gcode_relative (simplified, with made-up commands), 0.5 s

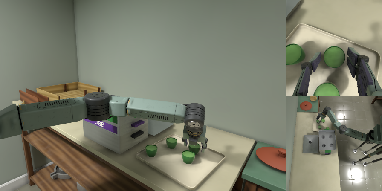R 945 -267 47, 54 30 -79, 48 -88 0, 64. Base. Camera 265 -701 485, 63 73 -27, 76 -64 2

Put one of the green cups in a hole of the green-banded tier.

G91 G1 X0.0 Y0.0 Z0.0 A0.0 B0.0 C0.0 S48.3
